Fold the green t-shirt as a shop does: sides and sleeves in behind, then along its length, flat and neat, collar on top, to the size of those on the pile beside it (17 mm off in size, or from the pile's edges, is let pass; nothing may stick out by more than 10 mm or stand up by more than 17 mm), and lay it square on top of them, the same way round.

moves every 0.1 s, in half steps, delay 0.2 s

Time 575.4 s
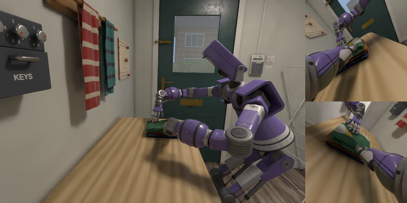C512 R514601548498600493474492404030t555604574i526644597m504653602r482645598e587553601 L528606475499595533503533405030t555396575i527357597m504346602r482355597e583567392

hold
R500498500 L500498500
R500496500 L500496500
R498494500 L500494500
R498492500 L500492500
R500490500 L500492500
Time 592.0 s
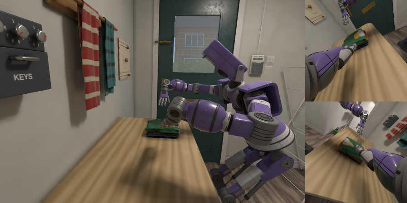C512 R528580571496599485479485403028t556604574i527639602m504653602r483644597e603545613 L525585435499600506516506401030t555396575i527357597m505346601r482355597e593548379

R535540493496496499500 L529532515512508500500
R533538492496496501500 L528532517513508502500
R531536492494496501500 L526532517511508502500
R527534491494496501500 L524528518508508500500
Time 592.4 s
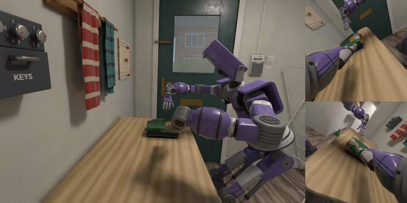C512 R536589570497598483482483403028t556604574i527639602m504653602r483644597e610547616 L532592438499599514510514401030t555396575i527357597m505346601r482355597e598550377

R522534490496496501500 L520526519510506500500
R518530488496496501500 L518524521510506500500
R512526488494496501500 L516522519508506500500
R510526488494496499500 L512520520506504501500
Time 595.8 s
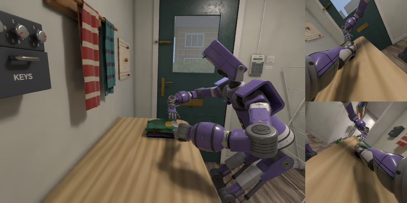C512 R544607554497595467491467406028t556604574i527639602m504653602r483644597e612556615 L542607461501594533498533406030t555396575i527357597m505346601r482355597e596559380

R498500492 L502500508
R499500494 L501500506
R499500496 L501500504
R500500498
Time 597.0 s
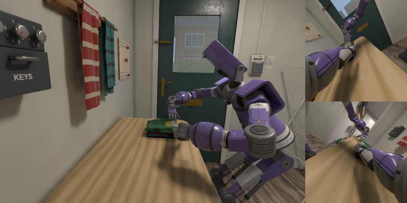C512 R544608551497594467491467406028t556604574i527639602m504653602r483644597e611556615 L542607463501594533498533406030t555396575i527357597m505346601r482355597e595560381

R504500499 L504500499
R506502499 L504502499
R506502499 L504502501
R504500499 L504502501
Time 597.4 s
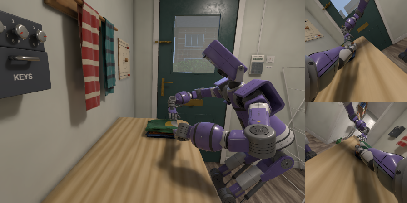C512 R545608551497595467491467406028t556604574i527639602m504653602r483644597e612556615 L542608463501594533498533406030t555396575i527357597m505346601r482355597e596560381

R504500499 L504502501
R504500499 L504502501
R504500499 L504500501
R504500497 L504500499
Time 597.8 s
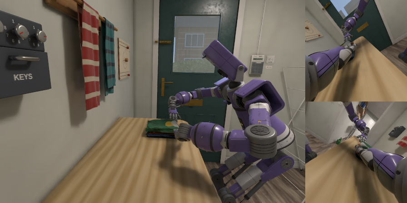C512 R546608551497595467491467406028t556604574i527639602m504653602r483644597e613556615 L543608463501594533498533406030t555396575i527357597m505346601r482355597e596560380

hold
R502500500
hold
L500500502
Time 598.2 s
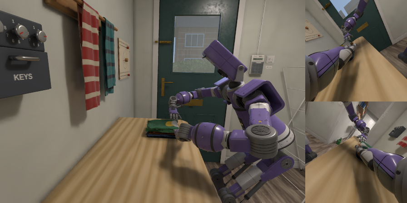C512 R546608550497595467491467406028t556604574i527639602m504653602r483644597e613556616 L544608463501594533498533406030t555396575i527357597m505346601r482355597e596560380

hold
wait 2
R502500500500500498500 L500500500500500498500
R502500500499500496500 L502500500499500496500
R504498499500502492500 L504498499500500492500
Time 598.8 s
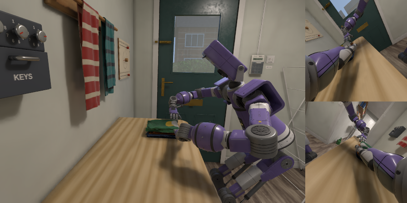C512 R547608550497594467491467406028t556604574i527639602m504653602r483644597e613556616 L544608463501594533498533406030t555396575i527357597m505346601r482355597e596560380

R506498499500502488500 L506498499500498490500
R510496498499502484500 L508498500499498486500
R510496498499502482500 L510496500499498482500
R512496500498504480500 L512494500500498480500
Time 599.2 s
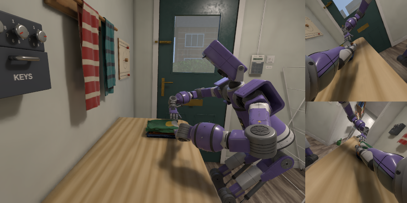C512 R548608550503594467488468406028t556604574i527639602m504653602r483644597e613556615 L545608463506594533501533406030t555396575i527357597m505346601r482355597e596560380

R512496500498504478500 L512494500500496478500
R512494498498504478500 L512494500500496478500
R510492498498502478500e491496498 L511494502500496478500
R510492498498502480500e494492499 L511494502498496480500
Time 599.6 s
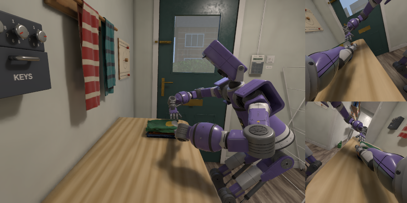C512 R551606550516592465480469407028t556604574i527639602m504653602r483644597e612556615 L548607463520592533508532406030t555396575i527357597m505346601r482355597e595560381

R510494498499502482500 L510494500498498480500
R510496498499502484500 L508494500501498484500
R508496498499502486500 L506496501501498485500
R504496499498502490500 L506496501500498490500
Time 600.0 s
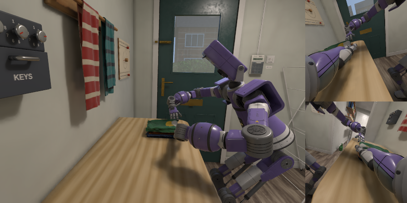C512 R553605550529589464474471408028t556604574i527639602m504653602r483644597e610555615 L551605463533589533515529406030t555396575i527357597m505346601r482355597e594560382

R502498500499502494500 L504498499499500494500
hold
L500500500
hold
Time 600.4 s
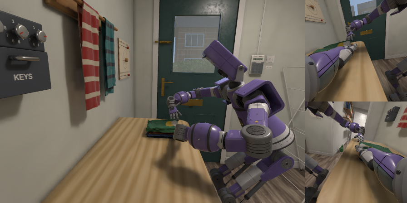C512 R555604549534586463471472409028t556604574i527639602m504653602r483644597e609555614 L552605463538586533517528406030t555396575i527357597m505346601r482355597e593561382

hold
R502500502
L500500498
R503500504 L501500496
L501500496
R503502506 L501500496e503492495
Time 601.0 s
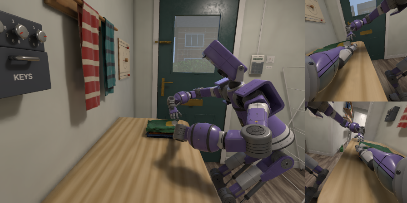C512 R555604550534586463471472409028t556604574i527639602m504653602r483644597e610555615 L552605463538586533517528406030t555396575i527357597m505346601r482355597e593561382

R503502506 L501500494e501490496
R502500508 L500500492
R502500508 L500500492
R500500510 L502502489
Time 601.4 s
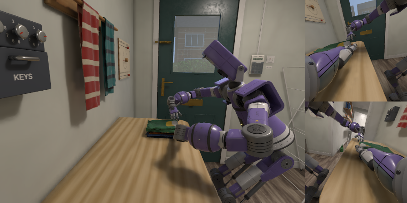C512 R555604551534586463471472409028t556604574i527639602m504653602r483644597e610555615 L552605462538586533517528406030t555396575i527357597m505346601r482355597e594559382

R500500512 L500500490
R501500514 L499500486
R501500518 L499500484
R502500520 L499500482
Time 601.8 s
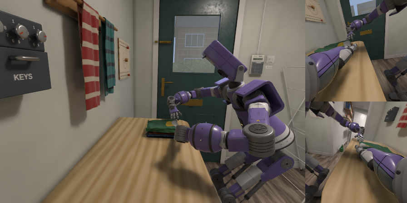C512 R555604553534586463471472409028t556604574i527639602m504653602r483644597e611555615 L552605460538586533517528406030t555396575i527357597m505346601r482355597e594559381

R500500520 L497498482
R498500521 L495498483
R498496521 L494496481
R498492519502500502500 L494492481498498502500
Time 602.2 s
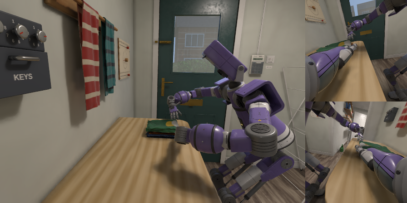C512 R556604557533586463471472409028t556604574i527639602m504653602r483644597e612554616 L552604456538586533517528406030t555396575i527357597m505346601r482355597e596558380

R496488519504500501500 L494488481494498503500
R494486520507502503500 L490486482494498503500
R492482522507502503500 L488482480493498503500
R492478520509504504500 L488478480493496505500
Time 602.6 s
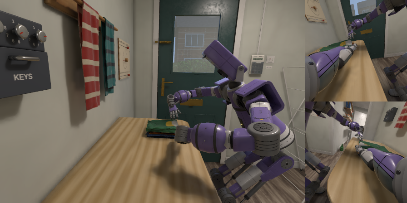C512 R555602561533587464471473408028t556604574i527639602m504653602r483644597e612553616 L550603452537588532518527405030t555396575i527357597m505346601r482355597e597557379

R490474520511504504500 L488472480491496506500
R488470521511504506500 L486470480489496506500
R488468521511504506500 L484468481489496508500
R487468519511504506500 L482468481489496508500
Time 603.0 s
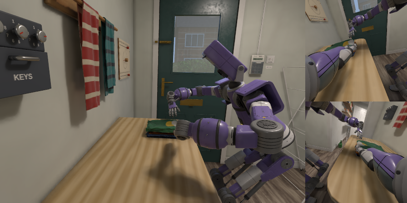C512 R553598566529591470469479407028t556604574i527639602m504653602r483644597e614551617 L547598448532591527519522404030t555396575i527357597m505346601r482355597e598554378

R487468517511504506500 L484466481487496509500
R489470516511504506500 L485468485489496506500
R491472514511504506500 L485472487491496506500
R490476510509504506500 L488478488491496506500
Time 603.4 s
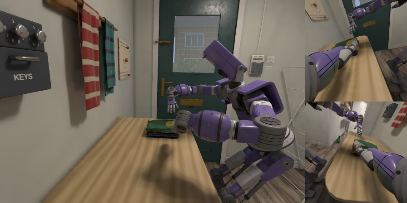C512 R550591570524594476467485407028t556604574i527639602m504653602r483644597e615548618 L544591443526594520521515403030t555396575i527357597m505346601r482355597e598551377

R491480508507502505500 L490480492493498505500
R495484507507502503500 L493484493494498503500
R495490505 L495488495496498503500
R496494503
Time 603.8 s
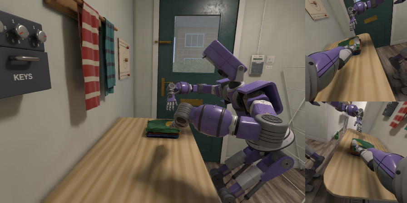C512 R548586573520596482466490407028t556604574i527639602m504653602r483644597e615545618 L541586441522596516523510403030t555396575i527357597m505346601r482355597e598549377

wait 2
L500500500
hold
Lt510507504i498504505m499508508r500501502
Lt523532520i494514514m498545524r501524518
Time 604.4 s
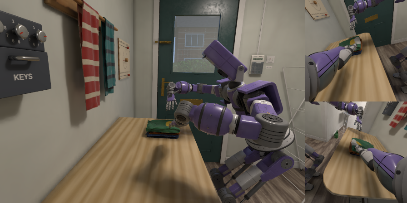C512 R547585573520597483465491407028t556604574i527639602m504653602r483644597e615545618 L541585441521597515524509403030t555396575i527357597m505346601r482355597e598548377

Lt514562538i491528522m500591509r504575519
Lt480585545i492530520m502594470r507598482
Lt442585529i495520511m503559450r506573453
Li498512505r504528453
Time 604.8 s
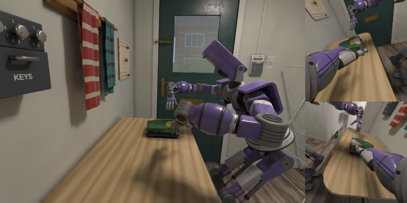C512 R547585573520597483465491407028t556604574i527639602m504653602r483644597e615545618 L540585441521597515524509403026t576440603i519377615m504420622r485410620e598548377

Lt472528499
Lt492511497m500501496r500500492
Lt494504499
Lr500500499
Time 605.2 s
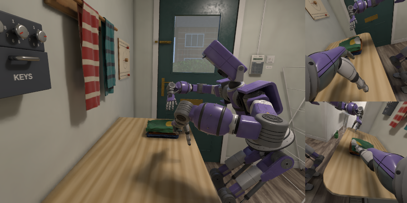C512 R547585573520597483465491407028t556604574i527639602m504653602r483644597e615545618 L540585441521597515524509403070t521510624i516394623m507456575r490460568e598548377

hold
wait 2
Rt502499501i500503497m500499501
Rt517484510i496496504m500481515r500494507
Rt522456528i492482515m499434523r502456523
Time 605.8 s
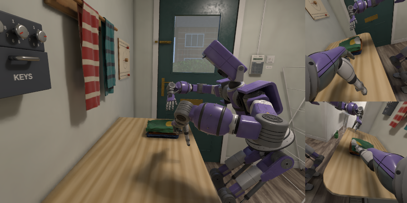C512 R547585573520597483465491407028t556604574i527639602m504653602r483644597e615545618 L540585441521597515524509403072t515512623i516394623m506457574r490460566e598548377

Rt502427543i490473520m501401493r505411507
Rt461411541i493473516m502417456r507409468
Rt441426522i497482509r505447449
Rt458458505i498491504m500493476r503485463
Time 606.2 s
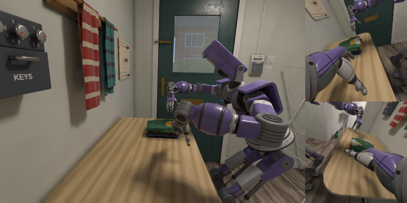C512 R547585573520597483465491407026t576563602i519623615m506584623r485594620e615545618 L540585441521597515524509403072t515513623i516394623m506457574r490460566e598548377

Rt481480497m501499492
Rt491493498r500499495
hold
hold
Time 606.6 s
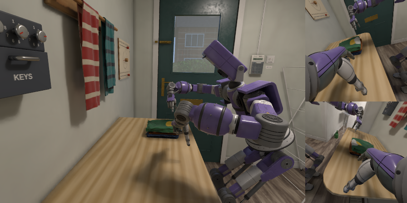C512 R547585573520597483465491407069t521491624i516606624m505544576r490541568e615545618 L540585441521597515524509403072t515513623i516394623m506457574r490460566e598548377

hold
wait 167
R501500496500502498500t500501500i500499500 L501500506502498498500t500497501i500503501
R500500490497506496500t500504501i500496501 L502500510503496495500i500505502
R499500484495508495500t500517504i500483504m500500498r500500498 L503500516503492493500t500499500i499505502
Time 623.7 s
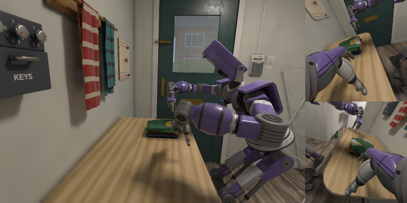C512 R547585573520597483465491407072t515488623i516606624m506543574r490540566e615545618 L540585441521597515524509403072t515513623i516394623m506457574r490460566e598548377

R500498480494510491500t500506501i500494501m501500500r501500500 L502500522504490491500t500494501i500511502m500500499r500500499
R499498474492512489500t500504501i500496501m501500500r501500500 L503500528506486489500t500496501i500504501m500499500r500499500
R500500469491516487500t500495499i500504499m500500501r500500501 L504500532508484486500t500493502i500503501e498496500
R500500467491518487500t500498499 L505498534509482486500t500484502i500510502m500500498r500500498
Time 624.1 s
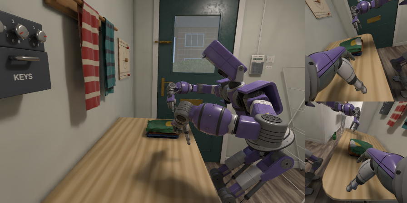C512 R547585570523595479460490409055t515499626i516593627m506544573r490540565e615545618 L541585444525595518529510405065t515509624i515402626m506457574r490460566e598549377

R500500467489518486500t500507501i500493501m499500499r499500499 L505498534509482486500t500497499i500502499m500500501r500501500
R499500465489518486500t500499499i500500499m500500501r500500501 L507500535509482484500i500497498m500500501r500500501
R500502467489518486500t500501499i500498499r500500501 L505500534509482484500t500503499i500495498
R500500469489518486500t500500499i500500499m500500501r500500501 L504500532509482486500t500497499i500502499
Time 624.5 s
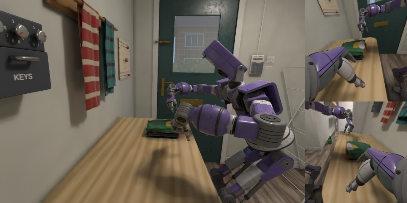C512 R548585563529591470448488415057t515498625i516595626m506544574r490540566e615546618 L542585451532591527542512410048t515496626i515411628m506456573r490460565e597549377

R499500472489518488500t500505500i500496500 L506500531509484486500t500495500
R501502471489518488500i500495500 L506500529509484486500t500495500i500505500
R501502471489516488500t500506500i500495500 L504502530508484486500t500494500i500506500
R501502471489516488500t500503500i500495500 L503502528508482486500i500506500
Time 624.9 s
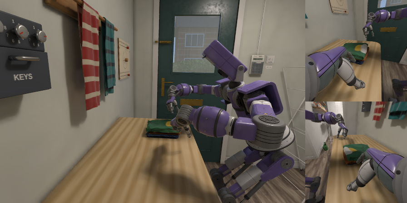C512 R548585556533585459436488424053t515500625i516592625m506543575r490540566e615547618 L544585458538585537554512417050t516497624i515409625m506456574r490459566e597550377

R499500474491516487500t500505500i500495500 L503502526508484486500t500495500i500505500
R499502476491516487500i499495500 L503502524508484486500t500485499i500514499m500500497r500500497
R499502476491516487500t499506500i499495500 L503502524508484488500t500496500i500504500m500501500r500501500
R500502478492516489500t500508500i500495500 L503502524508484488500t500498500i500502500m500500501r500500501
